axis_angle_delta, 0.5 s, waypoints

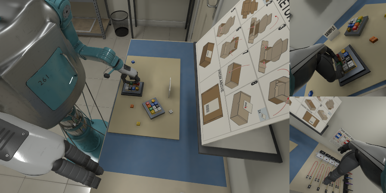R 472 -287 529, 0 0 -100, 100 0 0, 96, tips 15 -12 123, 21 106 124, 4 106 125. L 333 252 39, 0 0 -100, -95 -31 0, 6, tips 18 -31 107, 19 -59 108, 6 -44 68. Base. Camera 628 -307 818, -20 52 -83, 95 32 -3

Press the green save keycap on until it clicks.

right position: 0.0 0.0 0.0
left position: 0.0 0.0 0.6; gripper: 0.6; thumb: 0.0 0.0 0.0; index: -0.1 -0.3 0.0; middle: 0.0 0.1 0.5
